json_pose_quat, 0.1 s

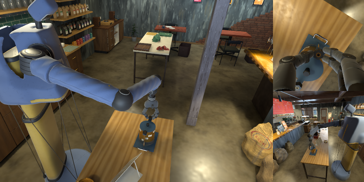R 816 -105 191, 1 -1 -100, 100 8 1, 25, tips 0 -25 176, 15 23 177, -15 22 177. Base. Camera 585 -1206 1146, 8 84 -53, 100 -8 3
{"arm": {"position": [0.816, -0.105, 0.191], "rotation": [0.008, 0.677, 0.736, 0.002], "gripper": 0.025, "thumb": [0.000, -0.025, 0.176], "index": [0.015, 0.023, 0.177], "middle": [-0.015, 0.022, 0.177]}, "base": [0.000, 0.000, 0.000]}

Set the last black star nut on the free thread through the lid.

{"arm": {"position": [0.816, -0.104, 0.191], "rotation": [0.006, 0.521, 0.854, 0.003], "gripper": 0.028, "thumb": [0.000, -0.025, 0.175], "index": [0.015, 0.026, 0.177], "middle": [-0.015, 0.025, 0.177]}}
